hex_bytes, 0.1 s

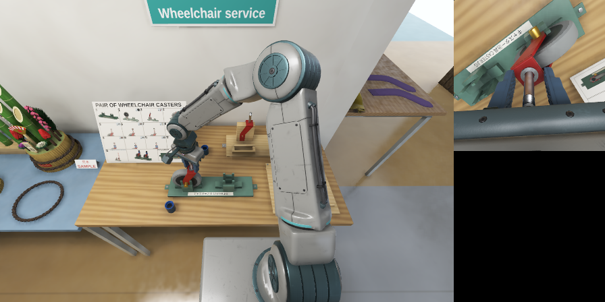R -140 641 439, 0 100 0, -87 0 50, 38. Base. Head 0 51. Camera 799, 0 78 63, 100 0 0

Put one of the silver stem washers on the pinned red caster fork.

8018027CA800800800A6E800800800800800
